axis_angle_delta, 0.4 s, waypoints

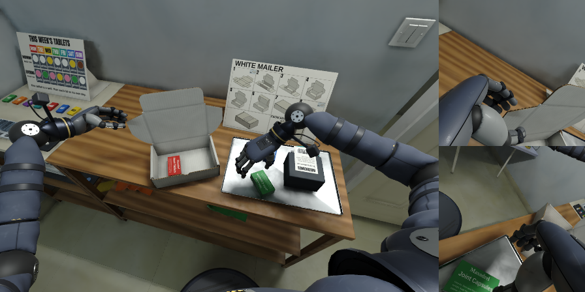R 423 -217 107, 1 2 -100, -11 99 2, 76, tips 15 1 125, 21 92 126, 4 93 125, -13 93 122, -27 92 108. L 652 183 215, -4 -91 -42, -100 0 9, 36, tips 15 -21 124, 21 -72 125, 4 -72 125, -12 -73 121, -28 -75 109. Base. Head -14 50. Camera 125 -19 635, 62 -16 -77, -24 -97 0

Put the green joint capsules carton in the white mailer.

right position: -1.9 -3.8 -2.2; rotation: -0.69 0.16 0.70 1.5; gripper: 7.7; thumb: 0.0 0.0 0.0; index: 0.0 0.0 0.0; middle: 0.0 0.0 0.0; ring: 0.0 0.0 0.0; little: 0.0 0.2 -0.1
left position: 0.0 0.0 0.0; gripper: 3.6; thumb: 0.0 0.0 0.0; index: 0.0 -0.1 0.0; middle: 0.0 0.0 0.0; ring: 0.0 0.0 0.0; little: 0.0 0.0 0.0
base: 0.0 0.0 0.0
head: 0.1 0.0
